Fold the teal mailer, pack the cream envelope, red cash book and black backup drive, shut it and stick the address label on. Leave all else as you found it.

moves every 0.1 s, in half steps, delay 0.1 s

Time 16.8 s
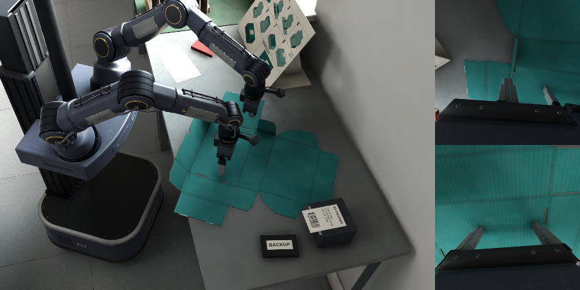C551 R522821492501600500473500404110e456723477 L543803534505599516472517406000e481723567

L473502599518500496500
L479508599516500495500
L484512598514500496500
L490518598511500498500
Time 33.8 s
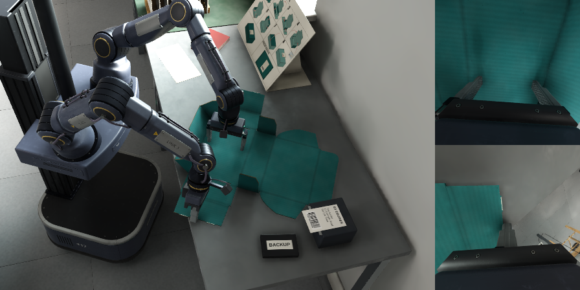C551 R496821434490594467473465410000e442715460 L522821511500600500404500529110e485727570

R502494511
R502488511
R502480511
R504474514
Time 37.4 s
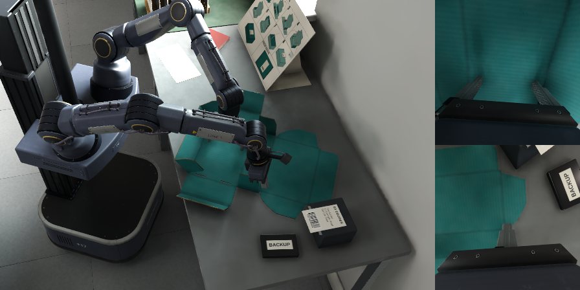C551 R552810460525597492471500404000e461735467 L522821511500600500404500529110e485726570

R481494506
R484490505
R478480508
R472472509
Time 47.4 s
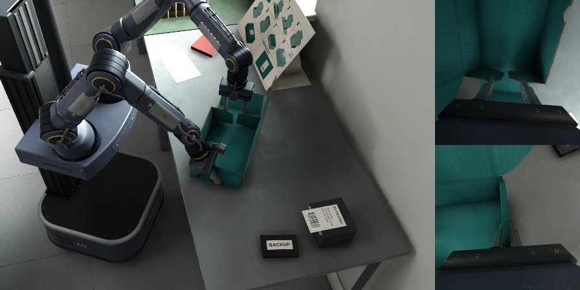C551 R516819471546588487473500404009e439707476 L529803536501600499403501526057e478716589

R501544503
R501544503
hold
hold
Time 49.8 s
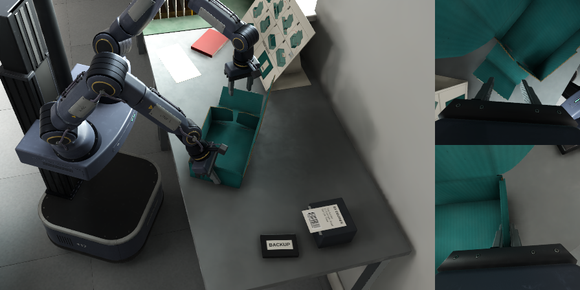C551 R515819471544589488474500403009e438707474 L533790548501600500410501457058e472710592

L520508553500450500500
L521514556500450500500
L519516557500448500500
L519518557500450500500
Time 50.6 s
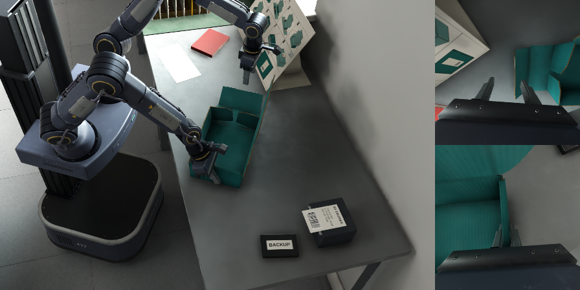C551 R515819471544589488475500403009e438707474 L543797573500600500466500406058e473712597

L511580542
L504592525500498500500
L501588509
L499556502
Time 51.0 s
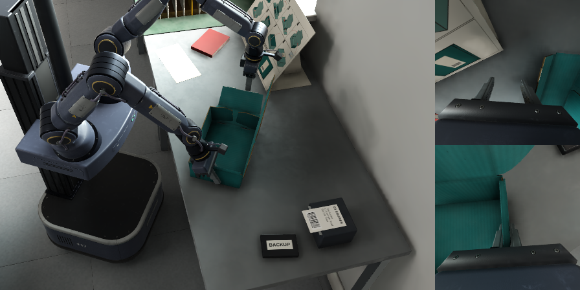C551 R515819471544589488475500403009e438707474 L545815580499600500474500403058e478717599

L498516499
hold
hold
R502520501499502496497
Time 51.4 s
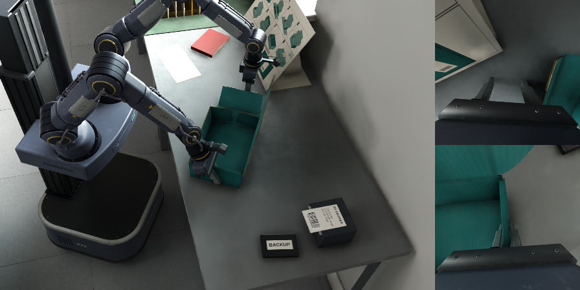C551 R515819471544589488475500403009e438707474 L545819581500600500474500403058e481720599

R502526501
R502532501499500496505
R502536501
R502538501
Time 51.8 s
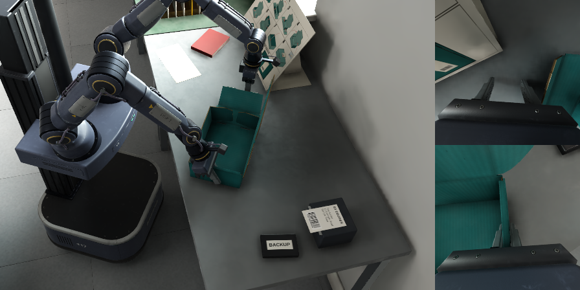C551 R516819471544589488474500403009e439707475 L545819581500600500474500403058e481720599

R502542501
R502544501
R502544501
hold
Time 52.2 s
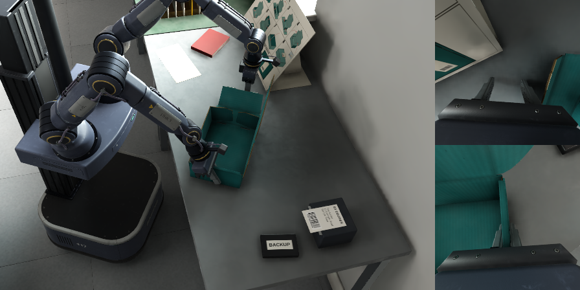C551 R516819471544589488474500403009e439708475 L545819581500600500474500403058e481720599

R502544501
hold
hold
hold
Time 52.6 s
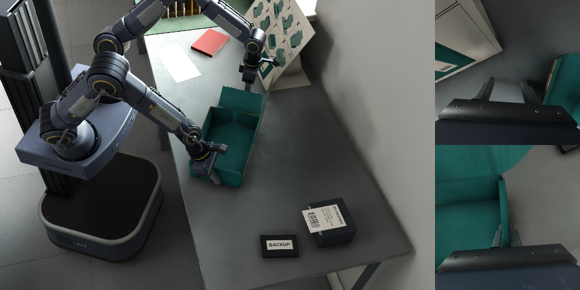C551 R516819471544589488474500403009e439708475 L545819581500600500474500403058e481720599

hold
hold
R502544501499500496513
hold
hold
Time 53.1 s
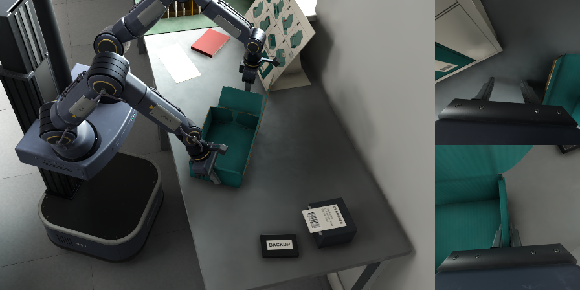C551 R515820471544589488474500403009e439708474 L545819581500600500474500403058e481720599

hold
hold
R505540497
R505540497
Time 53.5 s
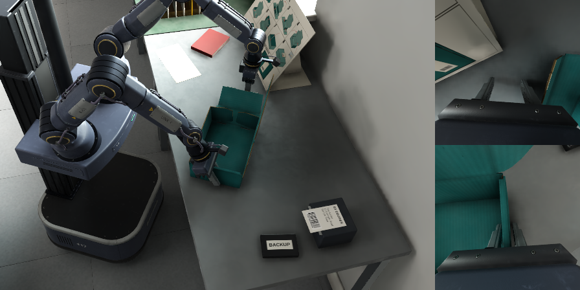C551 R515820472542590490475501403022e439708472 L545819581500600500474500403058e481720599

hold
hold
R505530497 L493502477
R505522497496502492486 L486506455
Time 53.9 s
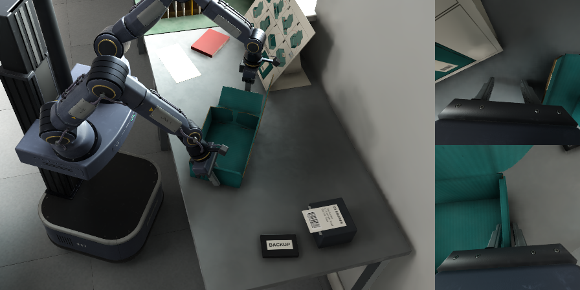C551 R515820472542590490475501403022e439708472 L545819581500600500474500403058e481720599

R505514497 L481506445500498500500
R505508497 L481506449
R505508497 L485504457
L489500465
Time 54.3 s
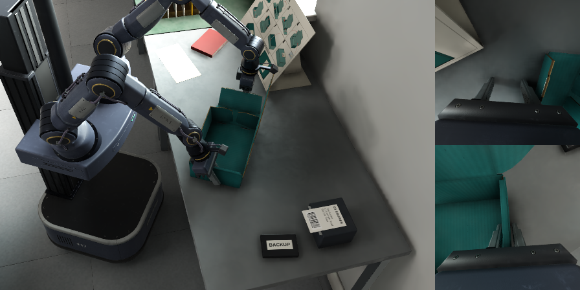C551 R515819472544589489475501403013e439708473 L542821570500600500475500403058e480719594

L492488478
L496476488
R503510499497502495497 L497462491e490488505
Re510504514 L495452484
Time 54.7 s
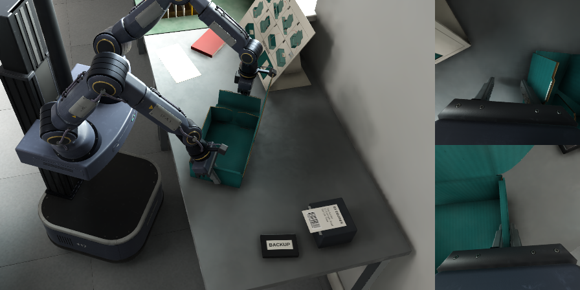C551 R515819471544589488475500403009e439708474 L540818565500600500475500403058e479718592

L493450477
L491452470500500500506
L489452463499500497500
L487450456498500493500
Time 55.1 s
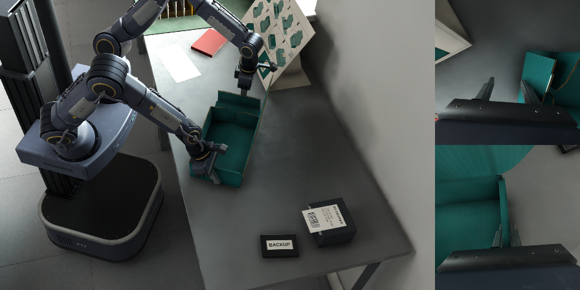C551 R515819471543589488475500403009e439708473 L539808561500600500475500403058e476714591

L486454453497500491500
L487462451497500491500
L485480444497500491500
L483498437497500491500
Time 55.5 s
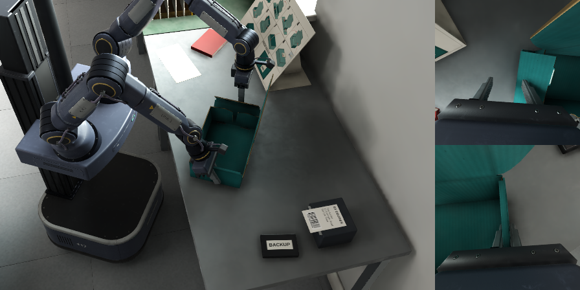C551 R515819471543589488474500403009e439708473 L536798551506600499475500403063e471709589

R503510499500500494500 L482516439497500491500
L484528442497500491500
L487522451497500491500
L489510463498500493482
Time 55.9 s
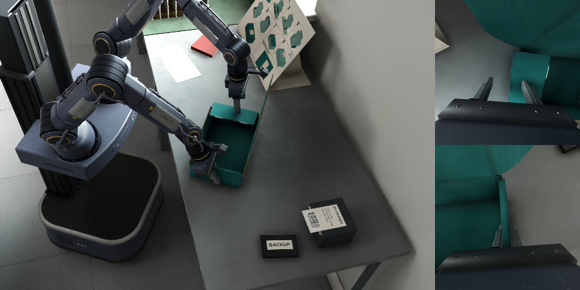C551 R515819471544589489474500403009e439708473 L533801538514599497475500403064e469708583

L491510472498500493500
L491514476498502493500
L494514487499502491500
L497514497498500489500
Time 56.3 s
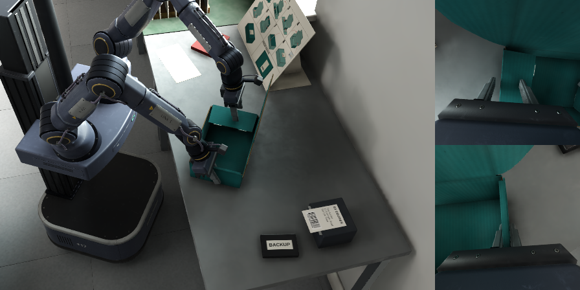C551 R515819471544589489474500403009e439708473 L531803531519598495475500403046e469708580

L501526503496498482500
L501542503494500475500
L499550502494500473500
L499548502494500473462
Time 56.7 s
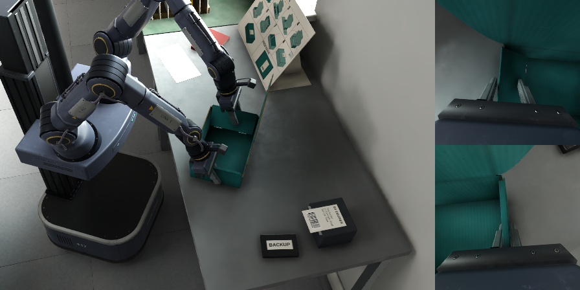C551 R515819471544589489474500403009e439708473 L531809531532594492475500403046e466706578

L497532503494500481500
L498518506497500491500
L502510511
R503510499 L503508516
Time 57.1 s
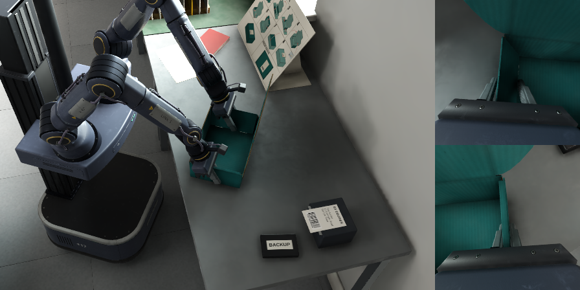C551 R515819471544589489475500403009e439708473 L531816531545588488475499403042e463706570

L505508516
L503512509
L501514503
L501518503
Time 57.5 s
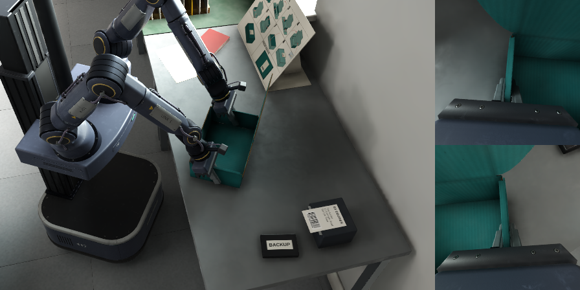C551 R515819472544589489475500403009e439708473 L532817534545588488475500403009e464706571

R503504499 L499524502
R503500499 L499528502
R503498499 L499532502
L499534502
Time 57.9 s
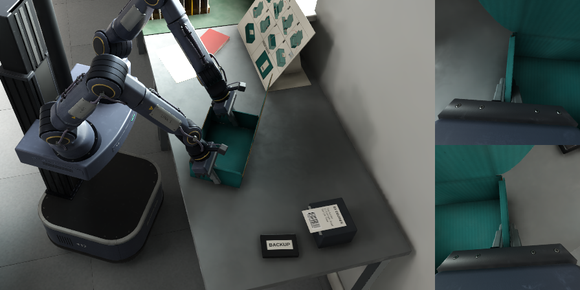C551 R515819472544589489475500403009e439708473 L532818534546588488475500403009e464706569

L499538502
L499538502
L501538503
L501540503
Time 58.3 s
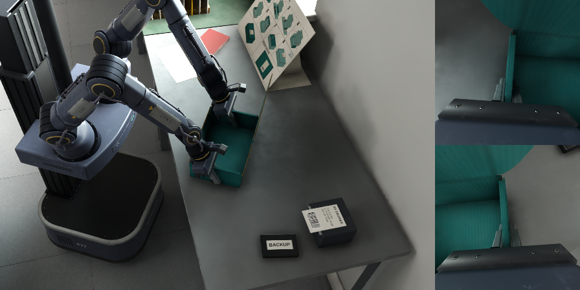C551 R515819472544589489474500403009e439708473 L532819534545589488475500403010e465707570

L501542503
L501544503
R502500501500500500500 L502500501500500500500
hold
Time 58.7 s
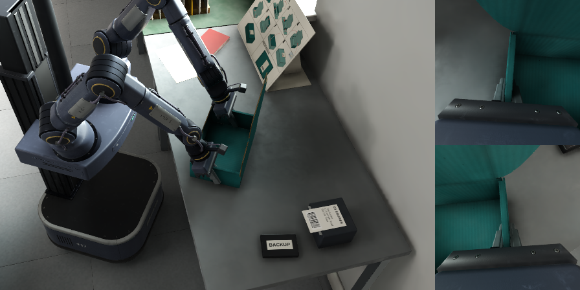C551 R515819471544589489474500403009e439708473 L532819534544589489475500403009e466707570

hold
R498500499
hold
R498500499500500500525 L501500498497500495525
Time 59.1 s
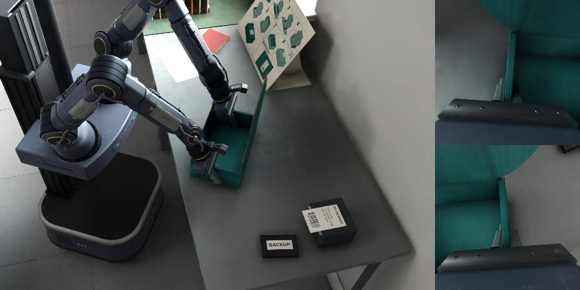C551 R516819472543589489474500403009e438708472 L532819534542590489474500403009e466707572

hold
hold
hold
hold
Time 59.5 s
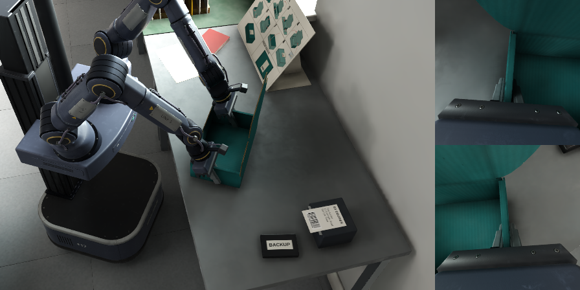C551 R515819472543590489474500403011e438708472 L532819534543590488474500403020e466707572

R500502500
R500500500 L499500502
R500496500 L499496502
R498488499499500497500 L497488501
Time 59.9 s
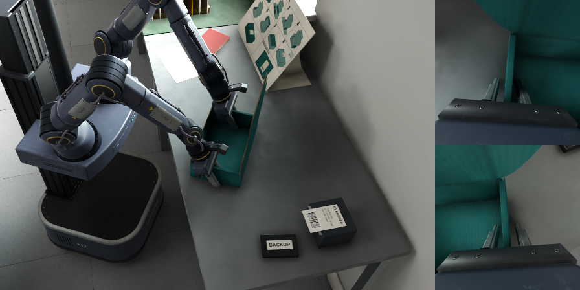C551 R515819472543590489474500403034e438708472 L532819534543589488474499403034e465707572

R495476503 L493476502
R493472502 L493472502
R496484501 L496484501
hold
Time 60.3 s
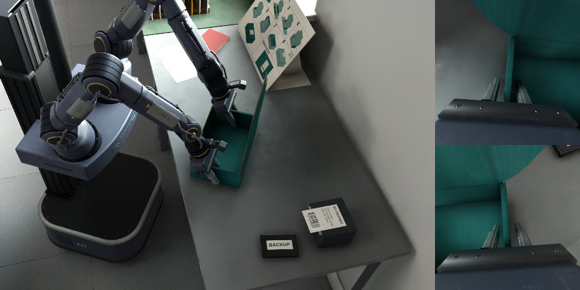C551 R515815472544589489474500403034e435706472 L531815534544589488474500403034e463705573

hold
hold
R497496501 L497496501
R497488501e501490496 L497488501e503490499
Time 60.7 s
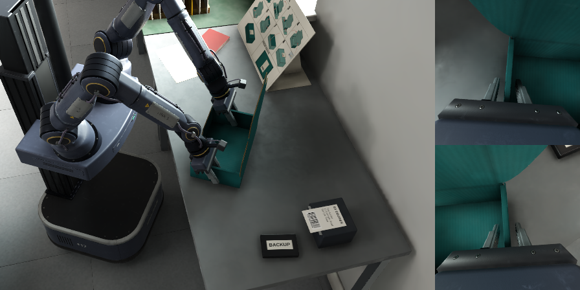C551 R515815472544589489474500403034e435706472 L531815534544589488474500403034e463705574

R497474501e503476497 L497476501e503476497
R498462499e504464499 L498462499e503464497
R498452499e501458498 L498452499e501458503
R500446500e497456497 L500444500e498456506
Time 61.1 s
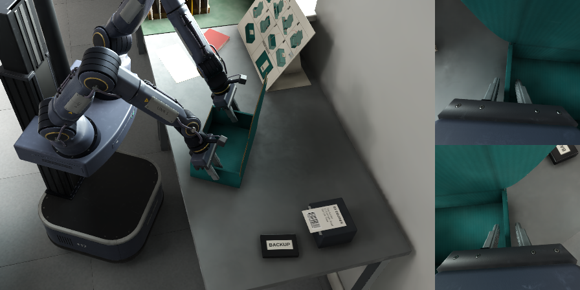C551 R515808472544589489474500403034e435701471 L531808534544589488474500403034e463700574

R499452502e499460497 L499452502e501460503
R499456502e503460499 L497458501e503460499
R498456499e503460499 L497458501e503460499
R498458499e502460501 L498456499e503460499
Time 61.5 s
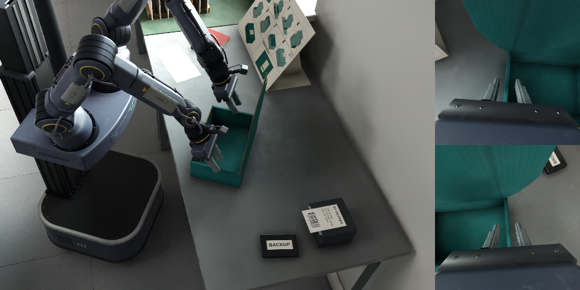C551 R515798472544589489474500403034e434691471 L531798535544589488474500403034e462690575

R497460501e504460501 L498458499e503462499
R497460501e504462501 L500460500e503462499
R497460501e503462499 L499460502e503462499
R499460502e503462499 L497460501e503462499
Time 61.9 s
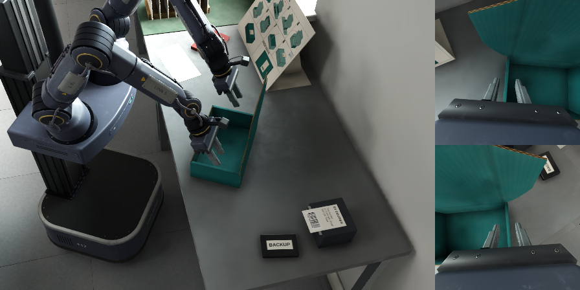C551 R515789472544589489474500403034e434682471 L531789534544589488474500403034e462681575

R497462501e504462499 L497462501e503462497
R498466499e508464503 L498468499e506464494
R498480499e509474503 L498480499e507476492
Re508490503 L497492501
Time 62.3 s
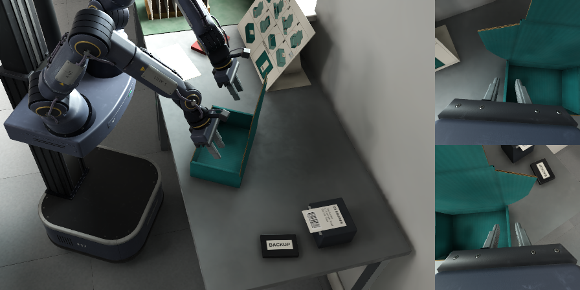C551 R515781472544589489474500403034e434673471 L531781534544589488474500403034e462672574

hold
hold
hold
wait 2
Re499508477
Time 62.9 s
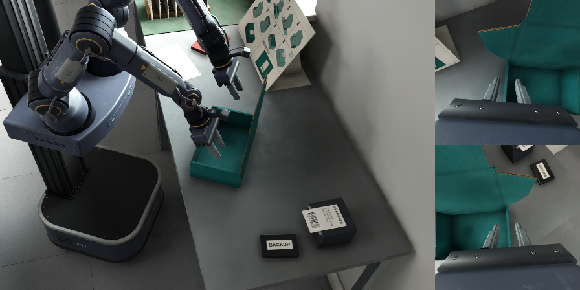C551 R515781472544589489474500403034e435672472 L531781534544589488474500403034e463671573

Re498512457
Re499514453
Re499516453
Re499520453
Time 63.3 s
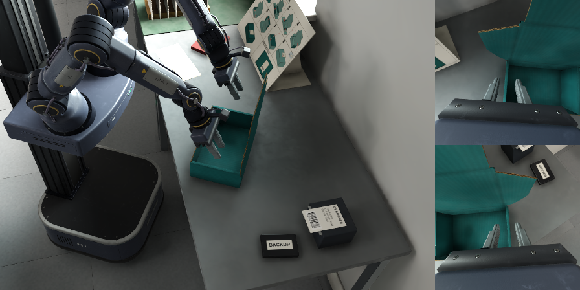C551 R515781472544589489474500403034e434674465 L531781534544589488474500403034e463671573

Re499524453
Re500526451
Re500528449
Re500532449
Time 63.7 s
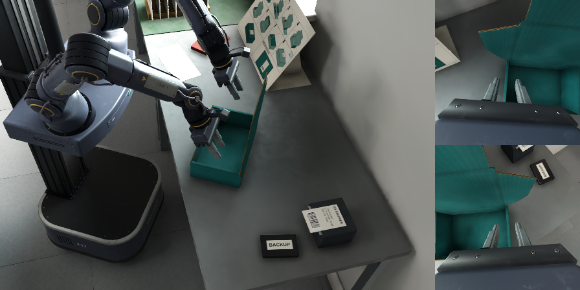C551 R515781472544589489474500403034e434678454 L531781534544589488474500403034e463671574

Re500538449
Re502542450
Re502544450
Re504550451
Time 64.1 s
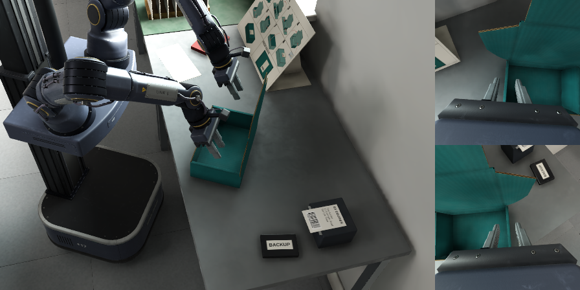C551 R515781472544589489474500403034e433686443 L531781534544589488474500403034e463671574

Re504556451
Re505562453
Re506566456
R489492502e495554458 L495502515499496502540
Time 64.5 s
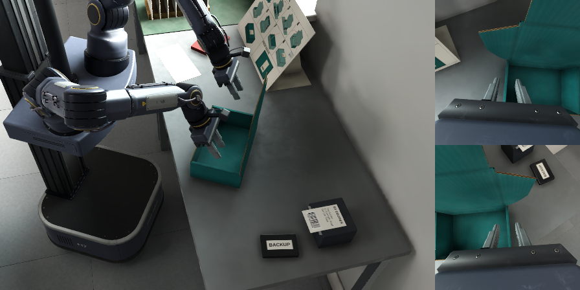C551 R515781472544589489474500403034e433697433 L531781534544589488474500403034e463671574

R460464501506502496500e460508468 L486510554498482506540
R434438501511502493500e424462476 L478516592497472509540
R423428502511502491500e404444485 L473518605496468511540
R422430499513502487500e390446488 L474520607496466513540
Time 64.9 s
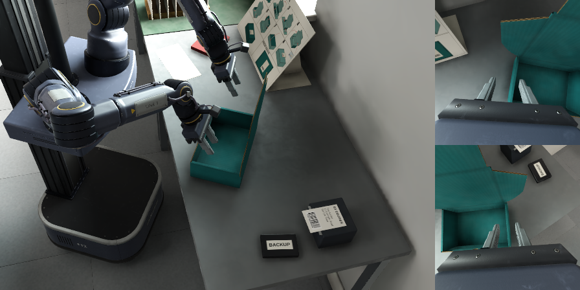C551 R507774471546588492473505404034e425699425 L529783545542591492486498401058e462670577

R423434495518500483500e370454490 L476520604494468513537
R429438491522496480500e361466493 L476518595494470511500
R439448486516496472500e364476503 L478516590496472511500
R449456483508498465500e373490508 L479516586496474511500
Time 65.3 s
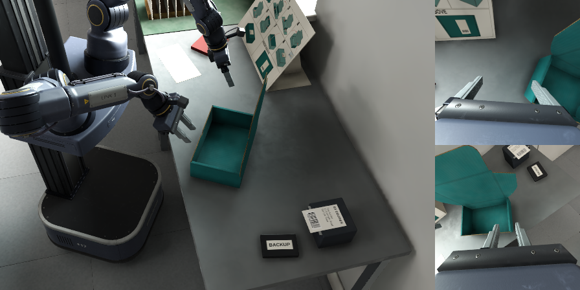C551 R491759470557582503475520405034e397689424 L524788567534594497511493401110e462669588

R459466478494500468500e397490518 L478518592497472509500
R473480468474502477500e442478527 L476518597496470511500
R496502463463502490500e499462534 L476520604496468513500
R516520459461502510500e549452536 L476522608496466513500
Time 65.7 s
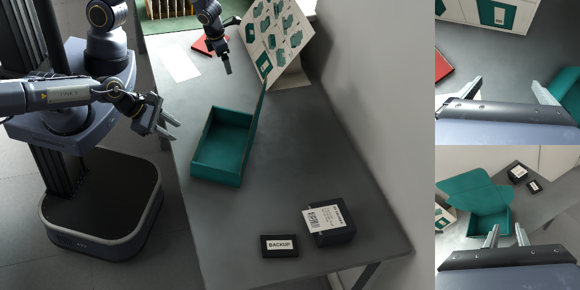C551 R482752465574568499480520404034e376686427 L519792587526596501532492406110e462670599

R534532455466502526500e583472517 L475520606496466511500
R546542452479502537500e598514485 L476518604496468511500
R552554452495502540500e602550460 L474518601496468511500
R557562456508502539500e596572452 L474520601496468511500
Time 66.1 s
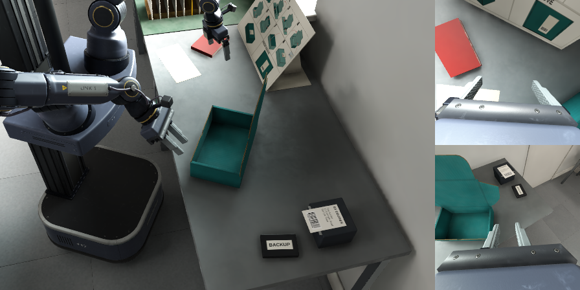C551 R489759455562576481479493403034e391682430 L514797610517599503556493417110e462673610

R560564459514504528500e584578457 L474520603494468511500
R563566462516508514500e569576464 L473520605494468513500
R553554469514510503500e549562474 L472518607496466513500
R527528484 L474520607496466513500
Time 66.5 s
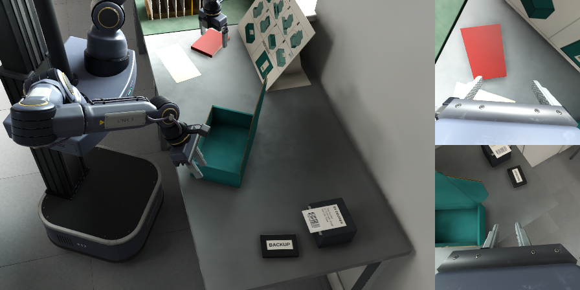C551 R503773445544589487477497403034e410698420 L509801633507600502575496433110e462678620

R503502497501502498500 L478516583497474509500
L487508544
hold
R499500497
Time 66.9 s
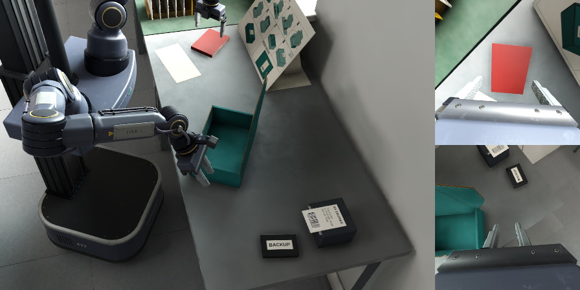C551 R506777444543589489475500403034e412702419 L505805650499600500586500448110e464683627

L498498499500500500500
R498498499
hold
hold
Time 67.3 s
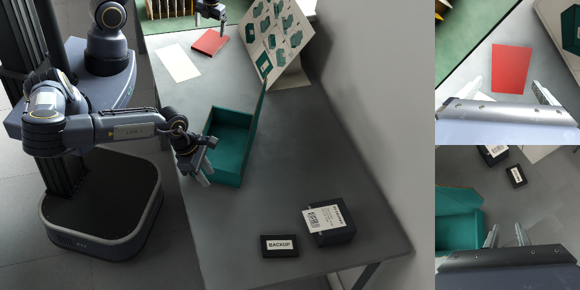C551 R506777443544589488475500403034e412702419 L505805650499600500586500448110e464683627

hold
R496498499
hold
R496498499
hold
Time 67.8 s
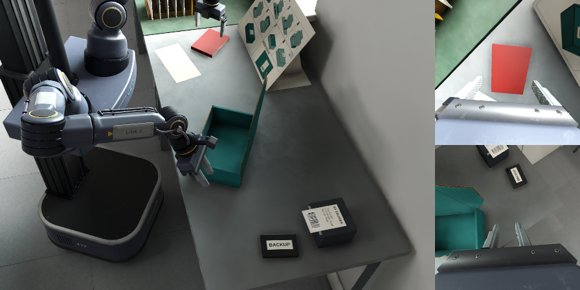C551 R506777443544589488474500403034e412702419 L505805650499600500586500448110e464683627

R498498499
L498502499
L502520501
L506542502
L508556503500502500500
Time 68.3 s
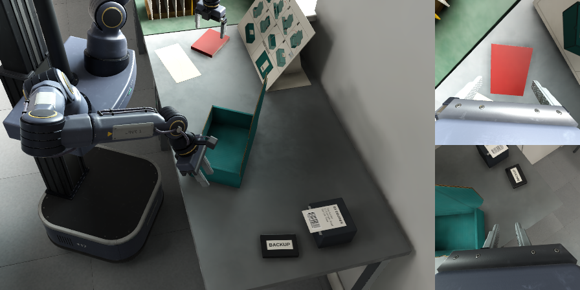C551 R506777443544589488474500403034e412701419 L506808650499600500586500448110e465684628

L506554502
L502542501
L500526500
L498518499
